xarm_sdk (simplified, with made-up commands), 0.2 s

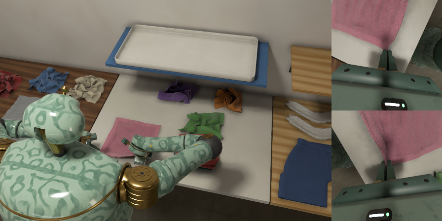R 392 -114 27, 32 9 -94, 95 -3 32, 3. L 377 123 28, 33 -31 -89, -94 -13 -31, 2. Base. Camera -322 -451 1217, 64 20 -74, 25 -97 -4
right.set_servo_cartesian([391.6, -113.8, 27.3, 161.3, -5.8, 89.9])
right.set_gripper_position(26)
left.set_servo_cartesian([376.5, 122.9, 28.0, -161.1, -19.7, -89.0])
left.set_gripper_position(15)
base.move(0.0, 0.0, 0.0)

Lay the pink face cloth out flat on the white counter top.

right.set_servo_cartesian([391.9, -119.6, 27.5, 161.2, -5.8, 89.9])
right.set_gripper_position(40)
left.set_servo_cartesian([376.5, 122.8, 28.1, -161.1, -19.7, -88.9])
left.set_gripper_position(0)
